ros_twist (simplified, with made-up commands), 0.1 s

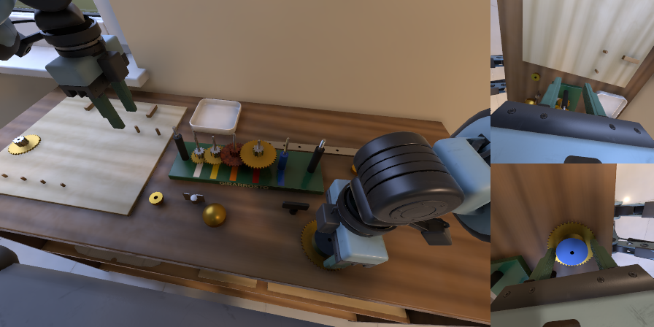R 354 -121 819, 0 1 -100, -100 -5 0, 66. L 495 302 942, 0 -1 -100, 100 4 0, 42. Base. Head 9 52. Camera 220 12 1195, 60 10 -79, 16 -99 0

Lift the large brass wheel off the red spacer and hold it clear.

right_twist: {linear: {x: -0.001, y: 0.000, z: 0.061}, angular: {x: 0.00, y: 0.00, z: 0.00}}
right_gripper: {position: 0.066}
left_twist: {linear: {x: 0.000, y: 0.000, z: 0.000}, angular: {x: 0.00, y: 0.00, z: 0.00}}
left_gripper: {position: 0.042}
cmd_vel: {linear: {x: 0.000, y: 0.000}, angular: {z: 0.00}}
head: {pan: 0.00, tilt: 0.00}
